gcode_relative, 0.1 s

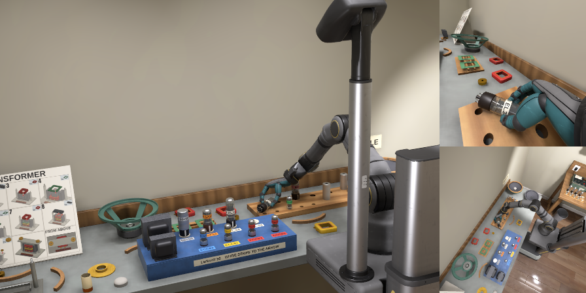R 562 143 37, -31 48 -82, 84 55 0, 28, tips 12 21 104, 18 58 105, 4 65 105. Base. Camera -1118 843 793, 92 -29 -28, -31 -95 -5

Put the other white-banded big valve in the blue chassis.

G91 G1 X0.1 Y0.1 Z8.9 A0.0 B0.0 C0.0 S11.5
